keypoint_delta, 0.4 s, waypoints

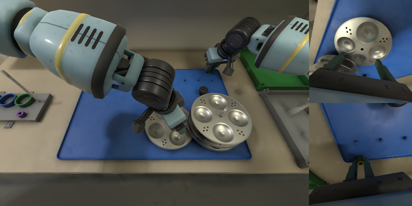R 248 412 471, -7 93 36, -99 -1 -17, 18. L 61 387 206, 30 94 16, -46 0 89, 91. Base. Head 0 56. Camera 443, 0 83 56, 100 0 0

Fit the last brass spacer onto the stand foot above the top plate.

R500485497490501498508501500 L500500500 B500500500
